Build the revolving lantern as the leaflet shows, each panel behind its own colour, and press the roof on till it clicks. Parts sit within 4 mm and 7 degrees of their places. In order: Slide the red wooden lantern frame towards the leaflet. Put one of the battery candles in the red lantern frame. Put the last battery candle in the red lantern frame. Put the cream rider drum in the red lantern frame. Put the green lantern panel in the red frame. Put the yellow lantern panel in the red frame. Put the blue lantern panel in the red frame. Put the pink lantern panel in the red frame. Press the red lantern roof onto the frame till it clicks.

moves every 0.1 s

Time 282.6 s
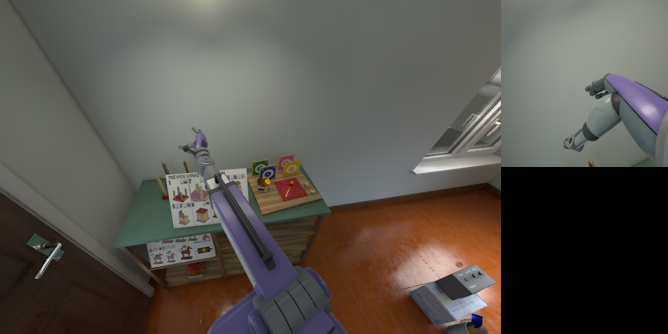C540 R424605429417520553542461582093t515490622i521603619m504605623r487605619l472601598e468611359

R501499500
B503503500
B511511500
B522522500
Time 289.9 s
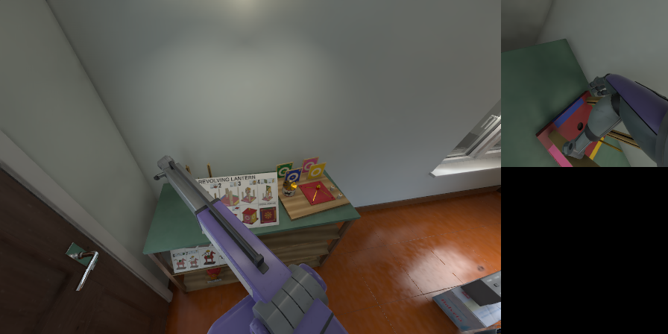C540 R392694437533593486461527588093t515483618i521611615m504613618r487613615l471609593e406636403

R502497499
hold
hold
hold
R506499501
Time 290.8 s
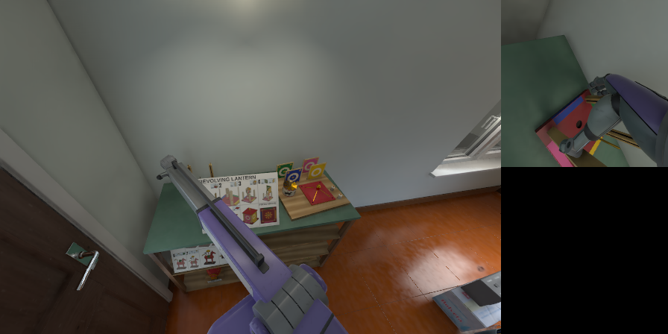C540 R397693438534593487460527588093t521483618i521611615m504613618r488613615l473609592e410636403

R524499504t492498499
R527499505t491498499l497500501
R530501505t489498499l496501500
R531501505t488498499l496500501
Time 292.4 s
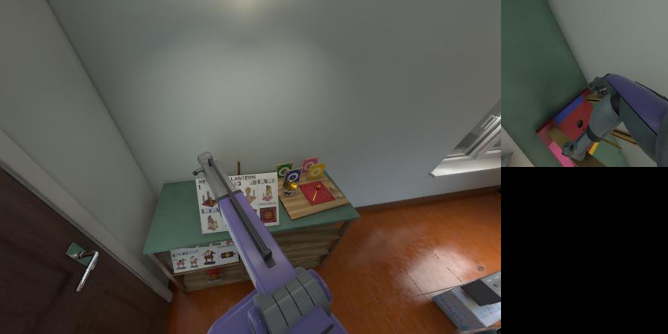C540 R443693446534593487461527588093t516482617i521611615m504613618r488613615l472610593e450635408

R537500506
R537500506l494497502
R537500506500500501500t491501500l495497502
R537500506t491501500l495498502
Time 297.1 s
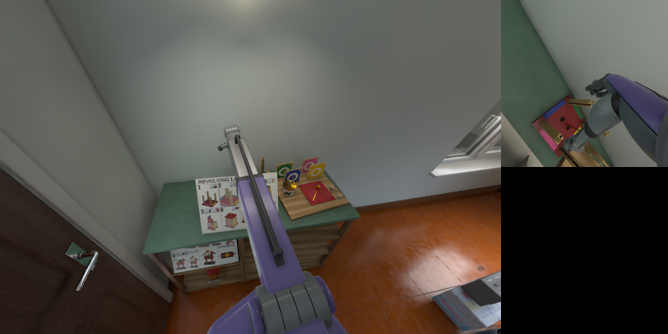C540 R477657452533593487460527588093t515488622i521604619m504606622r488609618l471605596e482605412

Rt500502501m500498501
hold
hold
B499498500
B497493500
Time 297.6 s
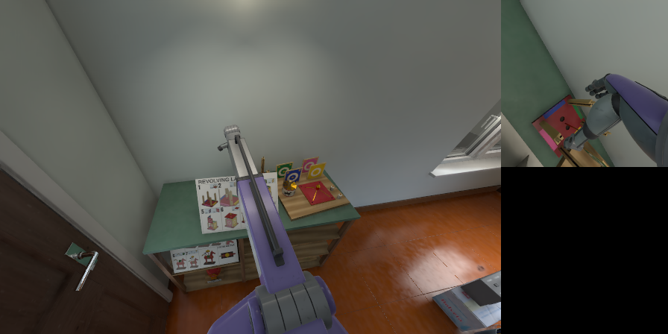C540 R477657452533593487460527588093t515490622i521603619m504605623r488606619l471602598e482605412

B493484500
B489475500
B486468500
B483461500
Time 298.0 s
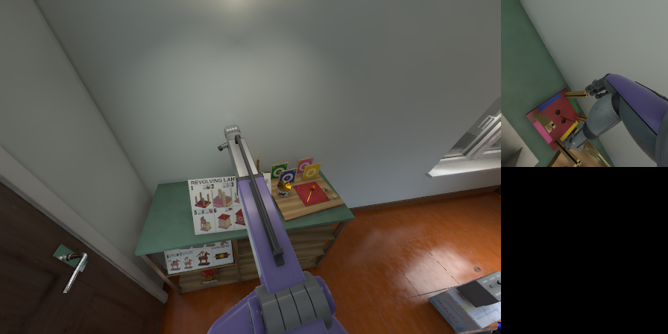C540 R481653448533593486461527588093t515490622i521603619m504605623r488606619l471602598e486601409

B480455500
B478449501
B476445501
B474440500
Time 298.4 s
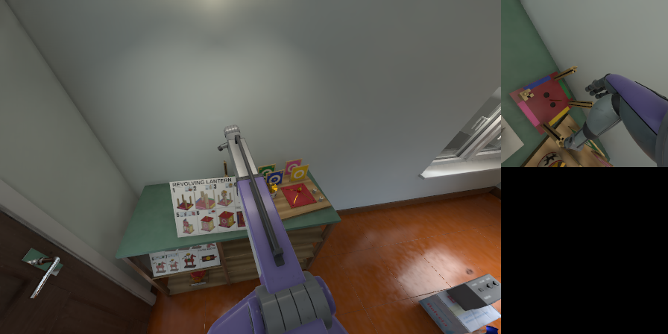C540 R483655451533593487460527588093t515490622i521603619m504605623r488606619l471602598e488603411

B474439500
B473439500
B473438500
B474440500
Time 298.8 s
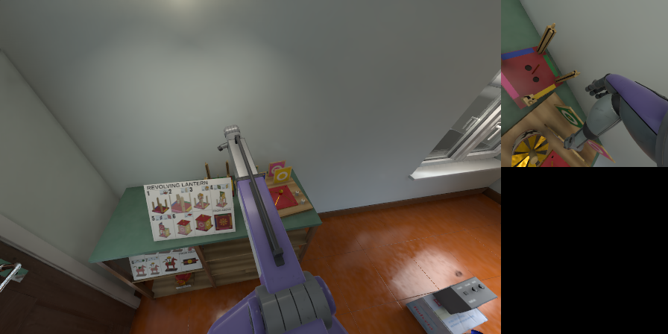C540 R479654453533593487460527588093t515490622i521603619m504605623r488606619l471602598e483602414

B475443501
B477447501
B479452500
B481458500
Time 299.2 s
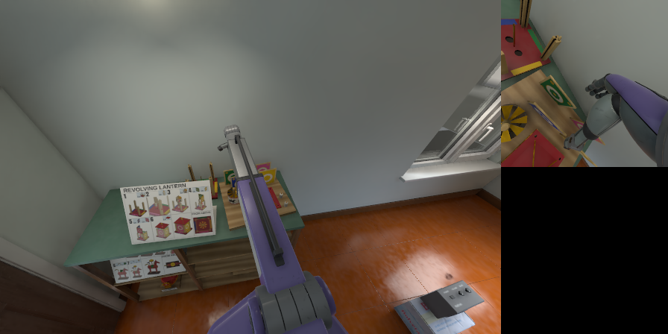C540 R484656449533593487460527588093t515490622i521603619m504605623r488606619l471602598e488604409

B485465500
B488472500
B491480500
B495489500
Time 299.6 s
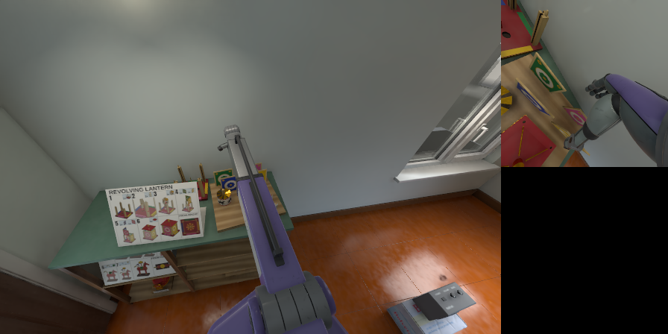C539 R481651452533593487459527587093t515490622i521603619m504605623r488606619l471602598e486599412

hold
hold
hold
hold
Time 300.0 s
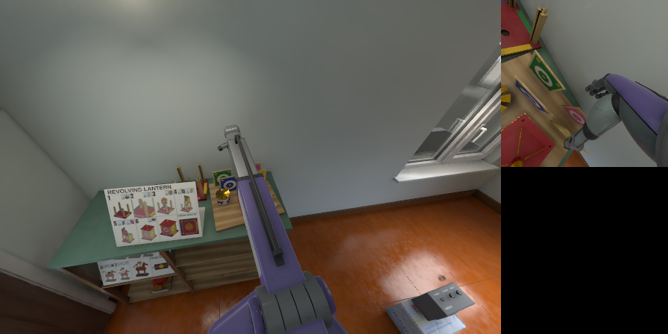C539 R480651452533593487459527587093t515490622i521603619m504605623r488606619l471602598e485599412

R513503492500503502500t500501500i500499501m500499500r500499500l500499501
R527508485500507504500t500505500i500496502m500495500r500495500l500497502
R538512479500510506500t500508500i500493502m500492500r500492500l501495503
R544514475500511508500t500510500i500491503m500489500r500490500l501493504
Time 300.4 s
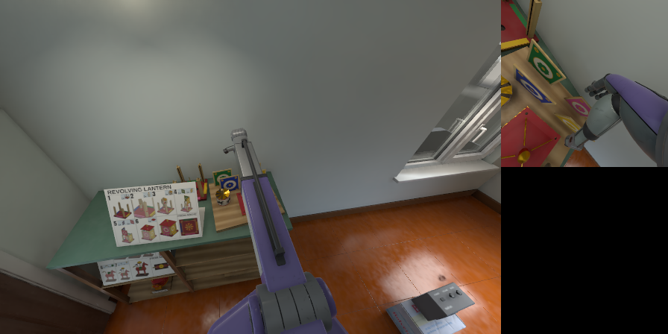C539 R490655446527595484466525591091t515494622i521600620m504601623r488601620l472599600e495602406

R547515473500512508500t500510499i500490502m500489500r500489500l501492504
R548516472500513508500t500510500i500492502m500489500r500489500l500491504
R549518472500513508500t500510500i500492501m500489500r500489500l500491503
R548520473501513507500t500510500i500491501m500489500r500489500l500490503
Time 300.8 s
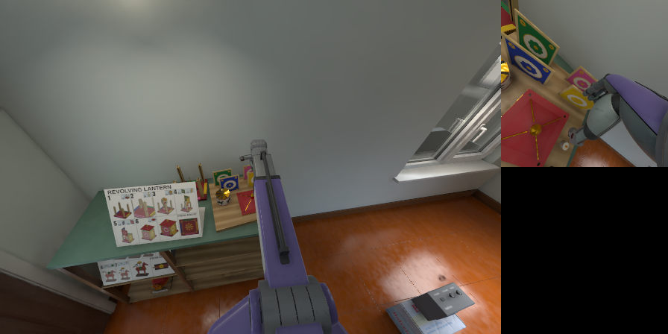C539 R510662435511598481480521596067t515506622i521589623m504588623r488587620l472589604e516609394

R545524474502512507500t500508500i500490500m500488500r500489500l500490503
R541529476502512507500t500506500i500489500m500488500r500489500
R534535480502511506500t500505500i500489500m500493500r500495500l500493501
R526539485501509504500t500506500i500495500m500495500r500495500l500496501
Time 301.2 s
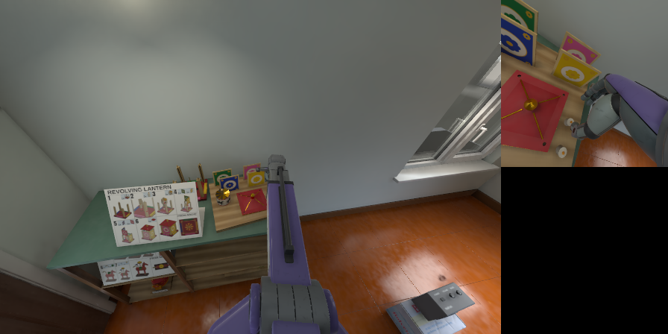C539 R527675425497599483495517598045t515515622i521576623m504574623r488575620l472578607e532620382

R515533491501507503500t500507500i500495500m500497500r500496500l500495501
R506523496501504502500t500504500i500499500m500499500
R502513498501502500500t501508498i500491499m500496499
R501507499500501500500t500501500i500499500m500499500
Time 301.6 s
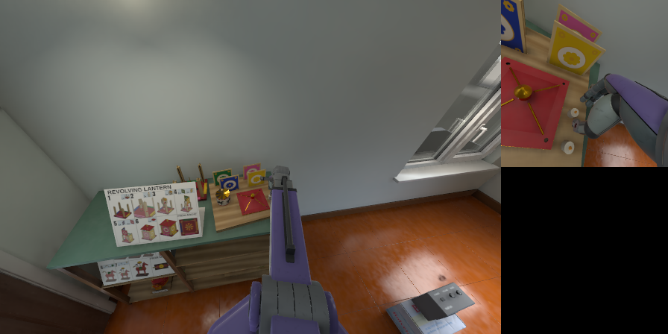C539 R531686423493599485502516599034t515522622i521571623m504571623r488571620l472574608e536630378

Rt500503500i500499500
Rt501511497i500496499m500497499
Rt500501500i500501500m500501500l500501500
Rm500501500l500499500
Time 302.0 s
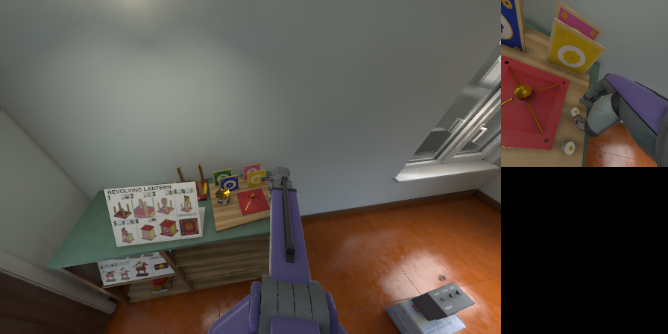C539 R531687423492598484502516599023t516530620i521567622m504569622r488571620l472573608e536630378

hold
Rl500499500
R500501500
R500509500
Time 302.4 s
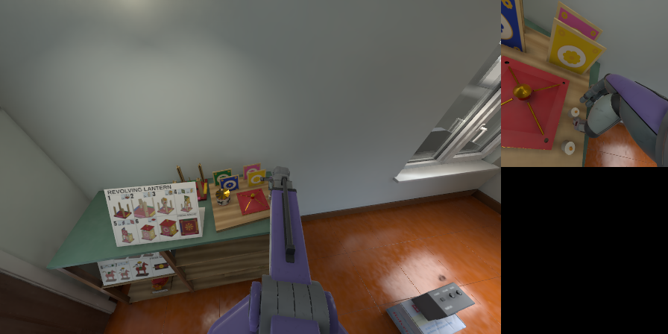C539 R531687423492598484502516599031t515525622i521570623m504571623r488571620l473572608e536630379

R500516500
R500518500500501500500
R500517500
R500516500
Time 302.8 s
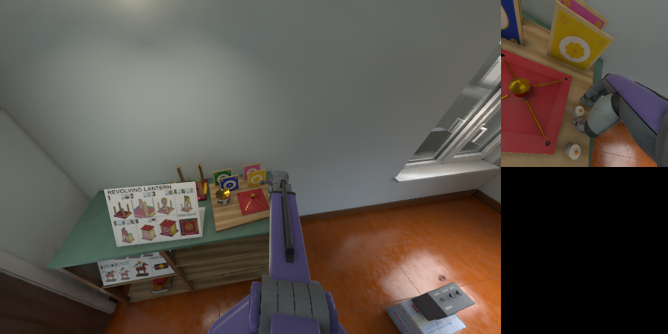C539 R531694423492598484503516599031t515524622i521570623m504571623r488571620l473573608e536637379

R501513500
R501507499
R500502499
hold
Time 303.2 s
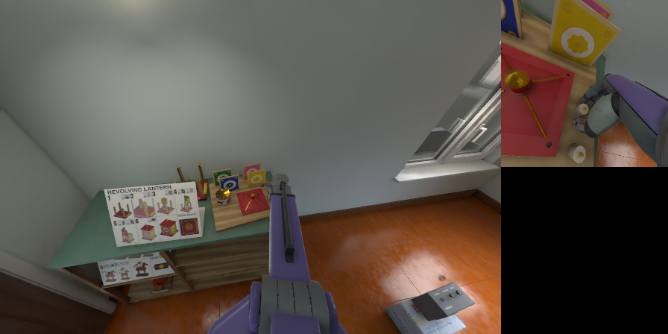C539 R531698423492598484503516599031t515524622i521570623m504571623r488571620l473573608e536640379

Rt500502500m500499500r500498500l500498500
Rt500505500i500496500m500496500r500494500l500495500
hold
Rt500504500i500496500m500496500r500494500l500495500
Rt500504500i500496500m500496500r500494500l500495500
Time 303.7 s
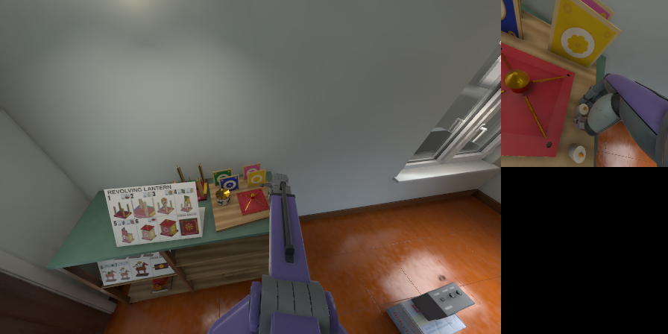C539 R531698423492598485503516599023t515529622i521567623m504567623r488565620l473568608e536640379

Rt500504500i500496500m500496500r500494500l500495500
Rt500504500i500496500m500496500r500494500l500495500
Rt500504500m500496500r500494500l500495500
Rt500499500i499500500m500498500r500494500l500495500
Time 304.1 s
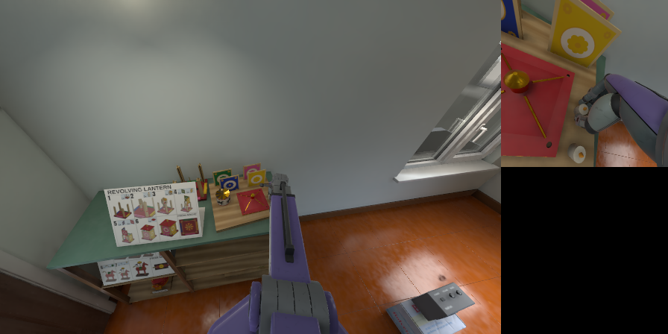C539 R531698423492599485503516599017t515532622i521564623m504563623r488558620l473561608e536640379

Rt500504498i500497499m500500499r500501500l500498500
Rt501509497i500494499m500499499r500502500
Rt500507497i500496499l500501500
R500498500t500506498
